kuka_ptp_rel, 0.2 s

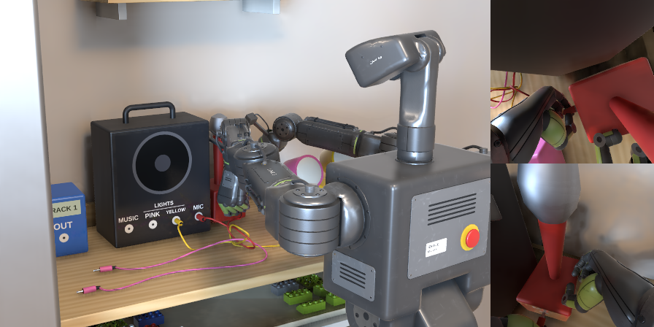R joints 85 18 -75 48 77 -50 43, 730 -83 80, 5 50 -87, 100 -9 1, 7, tips 19 31 105, 18 62 106, 7 44 74, -10 40 66, -22 39 59. L joints 91 -17 -79 11 82 -85 134, 650 -65 39, 24 -66 -72, 15 -70 69, 0, tips 16 -45 100, 18 -56 111, 6 -47 62, -10 -43 55, -22 -42 51. Torso joints 352. Base. Camera -852 957 627, 80 -55 -25, -57 -82 0

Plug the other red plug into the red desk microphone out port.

R: PTP_REL {A1 -0.44, A2 0.19, A3 -0.01, A4 0.28, A5 -0.21, A6 0.37, A7 0.09}
R: GRIP(23.4)
R: SET_thumb({thumb_x -0.7, thumb_y -0.8, thumb_z -0.6})
R: SET_index({index_x -0.9, index_y 0.9, index_z 1.0})
L: PTP_REL {A1 -1.54, A2 7.25, A3 -0.31, A4 15.97, A5 -0.78, A6 -0.99, A7 8.02}
L: SET_thumb({thumb_x 0.0, thumb_y -2.3, thumb_z -0.3})
